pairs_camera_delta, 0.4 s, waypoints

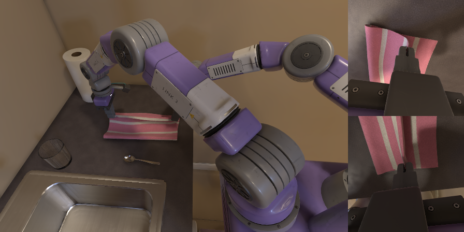R 5 5 773, -27 64 72, 5 -74 68, 2. L -264 -7 788, 0 68 74, 5 -74 68, 2. Camera 638, 0 -68 -74

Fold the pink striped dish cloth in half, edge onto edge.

R: position x=+3 y=-3 z=+44 rotation rx=-0.2 ry=+1.6 rz=-0.2 grip=+1 | L: position x=+3 y=-6 z=+46 rotation rx=-0.1 ry=+0.6 rz=+0.6 grip=+2
